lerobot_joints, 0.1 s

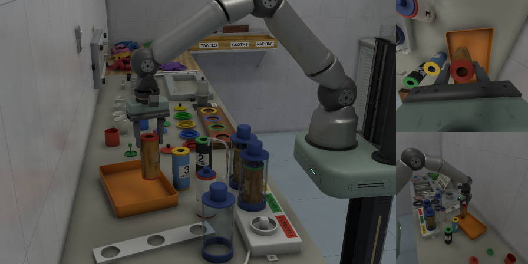R joints -5 37 3 84 -2 59 -96, 620 75 184, -1 0 -100, 97 26 -1, 54. Torso joints 580. Base. Camera 635 1209 660, -12 -92 -37, -99 13 0
{"j1.pos": -5.1, "j2.pos": 36.9, "j3.pos": 3.3, "j4.pos": 84.3, "j5.pos": -2.1, "j6.pos": 59.1, "j7.pos": -96.1, "grip.pos": 49, "t1.pos": 580.4, "forward.pos": 0.0, "left.pos": 0.0, "turn_left.pos": 0.0}

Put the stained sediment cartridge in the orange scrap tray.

{"j1.pos": -2.5, "j2.pos": 43.3, "j3.pos": 2.6, "j4.pos": 78.6, "j5.pos": -2.0, "j6.pos": 58.0, "j7.pos": -97.0, "grip.pos": 39, "t1.pos": 580.4, "forward.pos": 0.0, "left.pos": 0.0, "turn_left.pos": 0.0}
